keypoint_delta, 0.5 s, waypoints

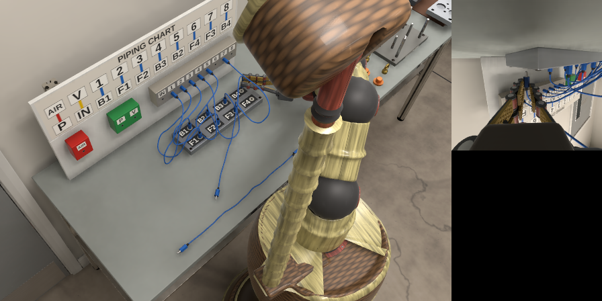R 106 1208 1129, -98 5 19, -19 1 -98, 12. Base. Camera 1287, 2 83 56, 100 -2 0

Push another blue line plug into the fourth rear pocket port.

R497501500498501489502501513 B500500500
